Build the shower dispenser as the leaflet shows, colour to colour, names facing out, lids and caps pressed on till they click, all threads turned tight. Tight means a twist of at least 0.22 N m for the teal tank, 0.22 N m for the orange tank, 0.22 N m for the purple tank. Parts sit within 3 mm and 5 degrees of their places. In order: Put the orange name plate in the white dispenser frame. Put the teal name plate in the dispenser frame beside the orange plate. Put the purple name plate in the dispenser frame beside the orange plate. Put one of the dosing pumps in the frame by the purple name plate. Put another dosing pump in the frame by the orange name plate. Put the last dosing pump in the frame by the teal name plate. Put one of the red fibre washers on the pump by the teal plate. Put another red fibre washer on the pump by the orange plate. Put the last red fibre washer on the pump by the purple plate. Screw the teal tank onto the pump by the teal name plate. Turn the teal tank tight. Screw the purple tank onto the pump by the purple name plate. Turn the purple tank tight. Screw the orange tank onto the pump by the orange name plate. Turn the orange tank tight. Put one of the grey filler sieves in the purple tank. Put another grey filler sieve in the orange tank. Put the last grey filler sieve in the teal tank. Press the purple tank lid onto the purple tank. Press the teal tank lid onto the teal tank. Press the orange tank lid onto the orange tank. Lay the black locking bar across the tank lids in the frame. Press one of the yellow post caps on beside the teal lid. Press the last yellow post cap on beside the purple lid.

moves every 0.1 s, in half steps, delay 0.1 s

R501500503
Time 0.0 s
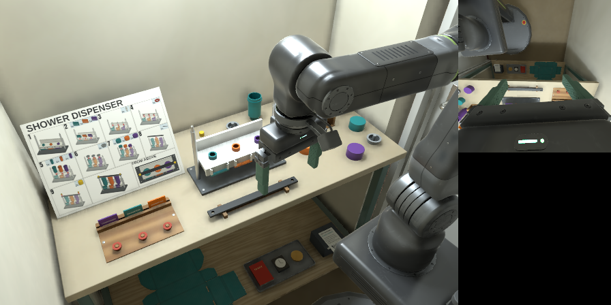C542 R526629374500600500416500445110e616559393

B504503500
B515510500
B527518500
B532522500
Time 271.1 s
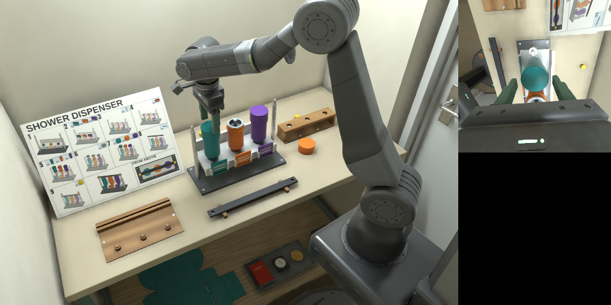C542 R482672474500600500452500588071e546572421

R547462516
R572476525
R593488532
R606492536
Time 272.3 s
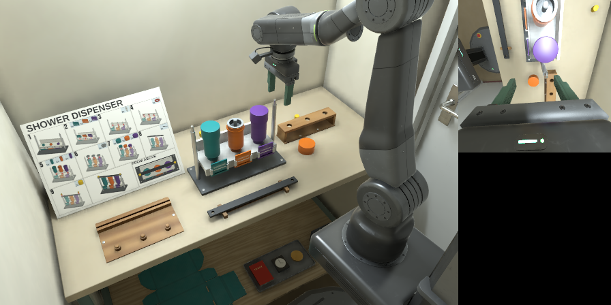C542 R537663493499600500452500588076e574562419

R562568522
R561588521
R559598520
R559600518
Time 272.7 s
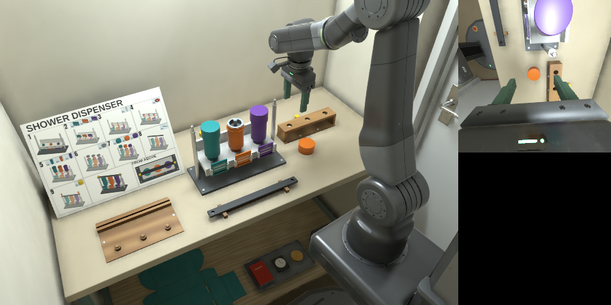C542 R552678498500600500452500588076e573565429

R557600518
R547596516
R534590512
R520578505
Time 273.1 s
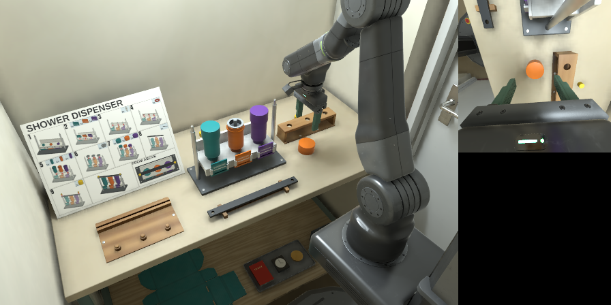C542 R562698502500600499452500588076e571570441

R509566499
R501546498
R501526498
R501510496
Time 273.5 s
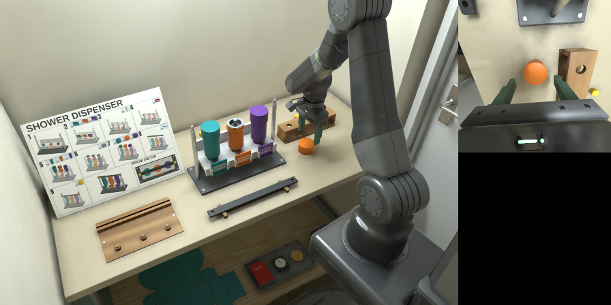C542 R564713503500600500452500588076e568577452

hold
hold
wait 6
R499500497
hold
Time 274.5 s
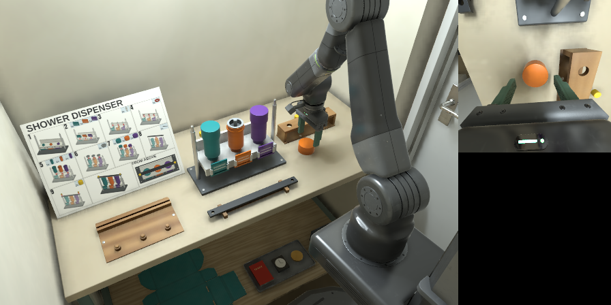C542 R565714503500600500452500588076e568578453

hold
hold
R498510499
R498524499
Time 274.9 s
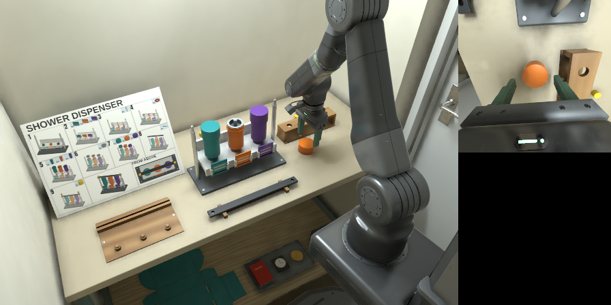C542 R564714503500600500452500588076e568578453

R498536499
R501540498
R501530498
R501518496
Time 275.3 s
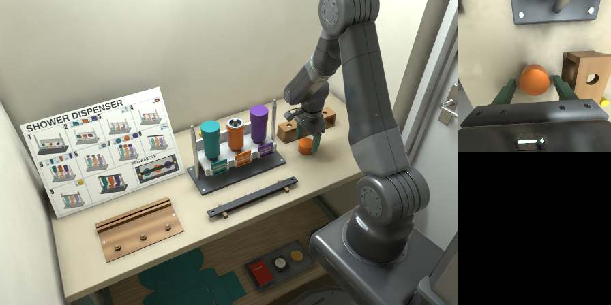C542 R564723503500600500452500588076e565583459

hold
hold
hold
R500500500500500500460
R500500500500500500460
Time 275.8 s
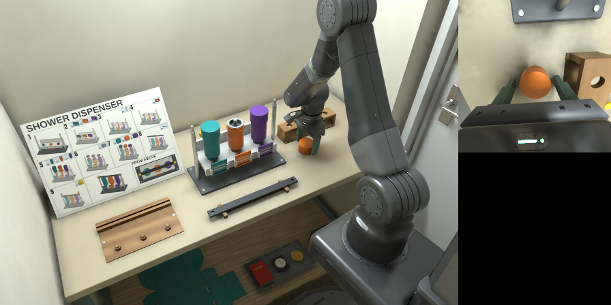C542 R564724503500600500452500588076e565583459

R501498498500500500460
hold
R501498498500500500460
R501500498500500500490
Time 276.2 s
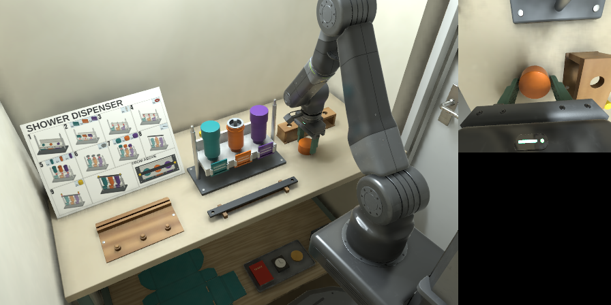C542 R564724503500600500452500588058e565583459

R501500498502500501490
R501500498502500501490
hold
hold
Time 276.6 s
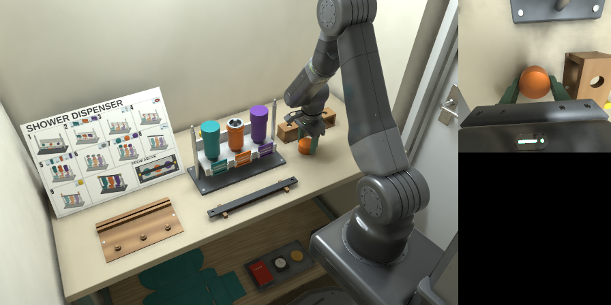C542 R564724503500600500452500588058e565583459

hold
hold
R501478498
R501452498
R501420498
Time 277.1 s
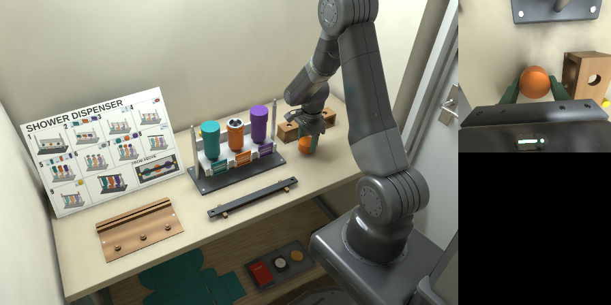C542 R564719503500600500452500588058e566580456

R499398497
R497394497
R491400495
R475402492498498499500
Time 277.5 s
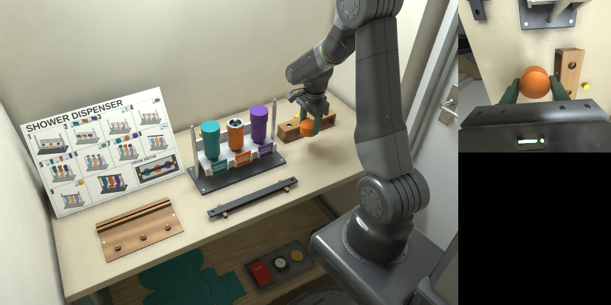C542 R563700503500600501452499588058e571572444

R460400486
R449400482
R443402480
R441406480500498500500
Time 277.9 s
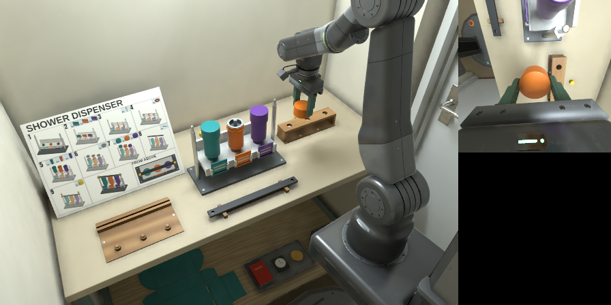C542 R554678500500600500451500587058e574565430

R441414480
R446436479
R443458480
R427482477499498502500
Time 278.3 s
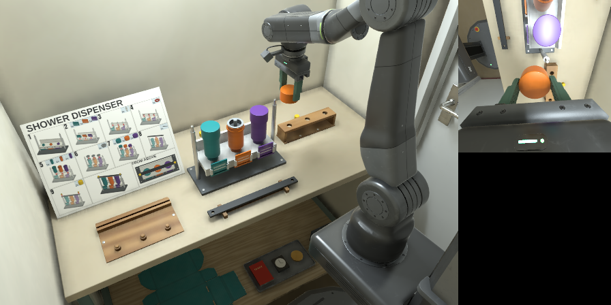C542 R540661495500600500451500587058e575562419

R409496471
R396502464500498500500
R392504463500496500500
R402506466
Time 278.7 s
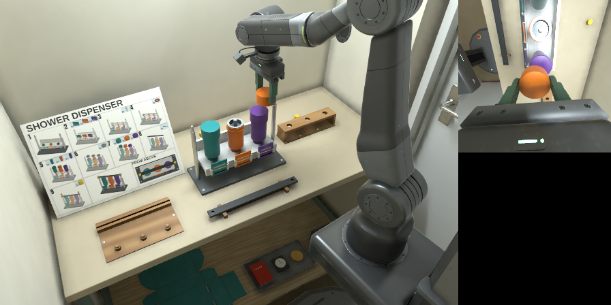C542 R522661489501600500449500586058e569563419

R415510471499498502500
R434518477
R451526483
R470538490
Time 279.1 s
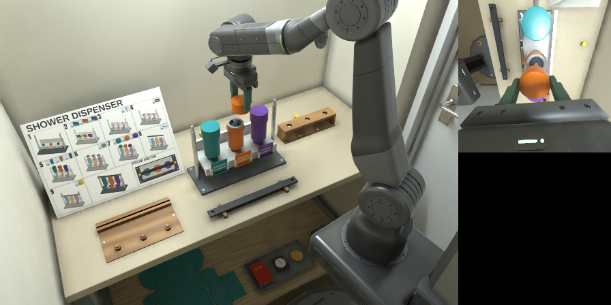C542 R503665483501600500448500585058e558567421

R485544495
R497540497
R501526498
R503510499
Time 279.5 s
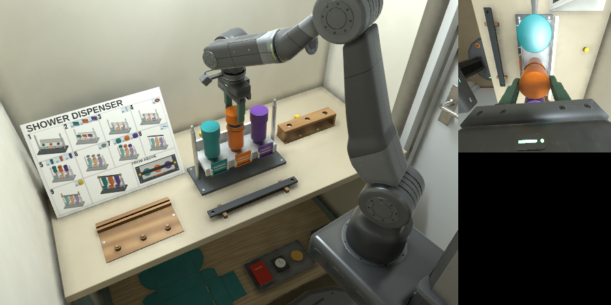C542 R501673483500600500448500585058e555568423

hold
hold
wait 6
R504500499
hold
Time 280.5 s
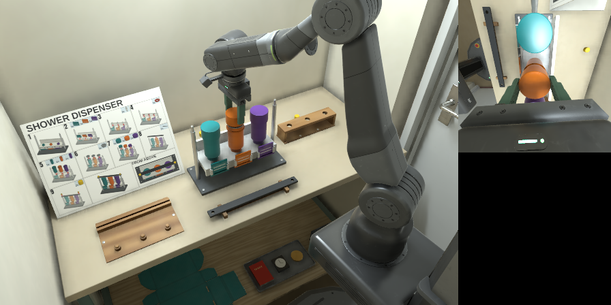C542 R501674483500600500448500585058e554569423

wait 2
R501500498
R500506500
R502510501
R503510499
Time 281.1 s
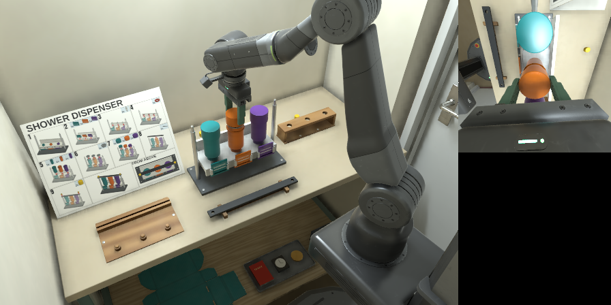C542 R501675483500600500448500585058e554569423

R503508499
R503510499
R503510499
R503510499
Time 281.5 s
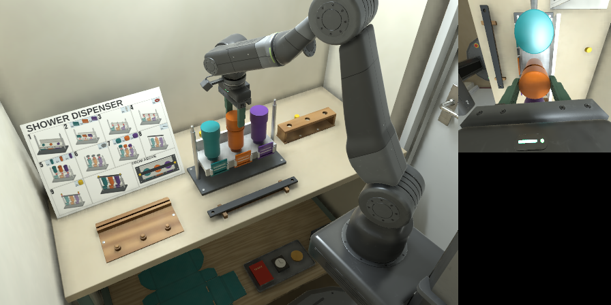C542 R501677483500600500448500585058e553569424

R501510498
R503510499
R503510499
R503516499
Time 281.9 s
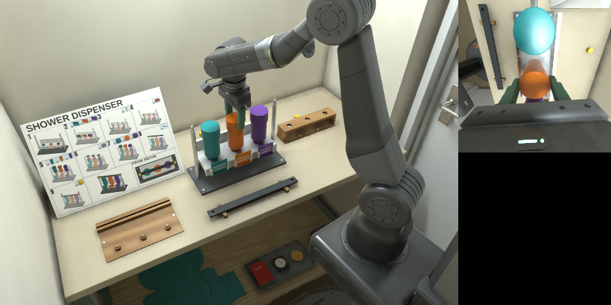C542 R501679483500600500448500585058e552570425

R503520499
R502524501
R502500501
hold
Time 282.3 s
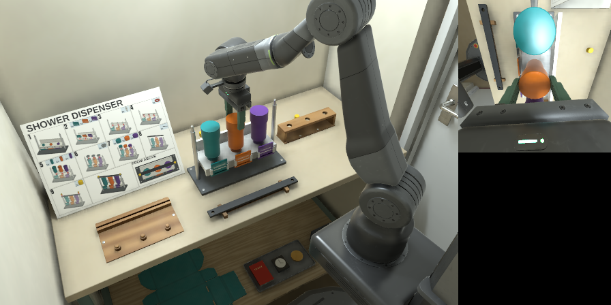C542 R501679483500600500448500585058e552570425

hold
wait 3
R502500501500498500512
hold
hold
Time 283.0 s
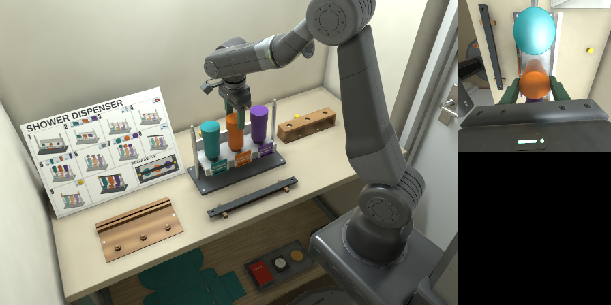C542 R501679483500600500448500585058e552570425

hold
hold
hold
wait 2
R503476497
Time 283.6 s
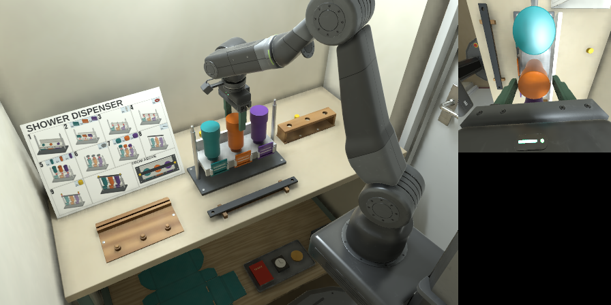C542 R501679483500600500447500585070e552570425

R503454497500500500472
R504442493
R508444484500502500500
R514458465
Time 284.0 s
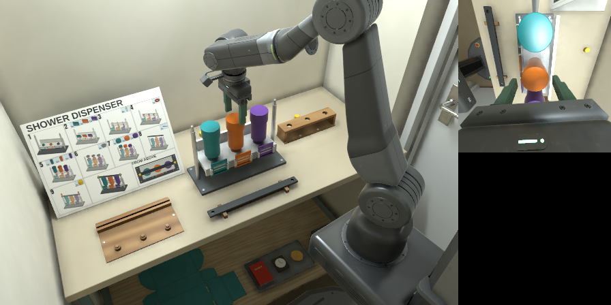C542 R501672483500600500447500585070e555568422

R521474444500504500500
R527496429500506500500
R529514421500506500500
R527532427500504500500
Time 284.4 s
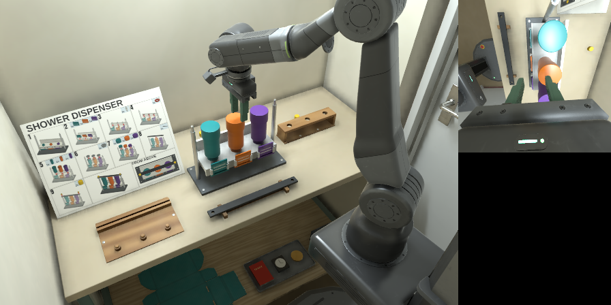C542 R505666472500600500450500586042e563564414

R523546440500504500500
R519564451
R518580455
R518596455500502500500
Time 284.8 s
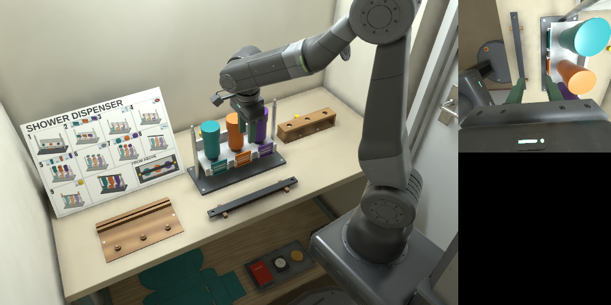C542 R510676458500600501452500588042e566562409

R518606455500504500500
R514608458
R514606465499502502500
R511592474499502502500
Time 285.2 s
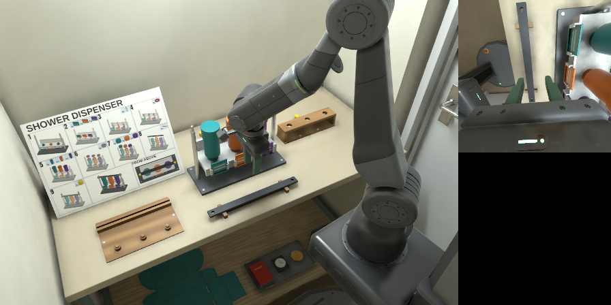C542 R513701448501600501454500589042e551568413

R508572484
R505548491
R503528497
R503512499
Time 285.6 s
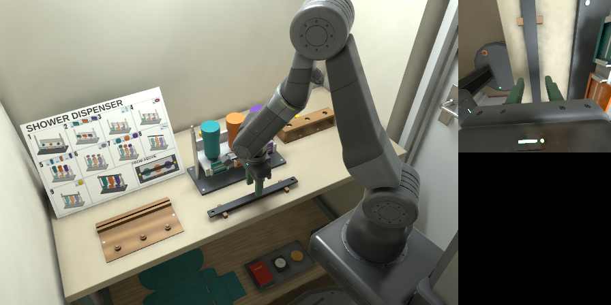C542 R515716445500600500455500589042e541573416

hold
hold
hold
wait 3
R500516500
